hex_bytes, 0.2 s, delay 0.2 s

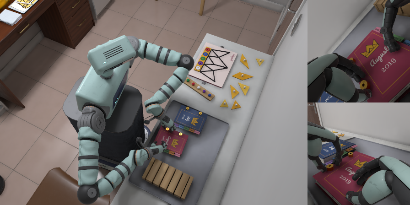R 6 1390 542, 8 71 70, 99 -1 -11, 22, tips 13 22 104, 20 57 105, 5 57 105. L 55 1391 626, 0 100 0, -91 0 42, 23, tips 13 -21 105, 20 -57 105, 6 -57 106. Base. Camera 1438, -1 87 50, 100 2 0

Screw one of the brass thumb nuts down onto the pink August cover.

800800800800800800B5280080080080080080080080080080080E80D800800800DD5800800800800800800800812801800800800
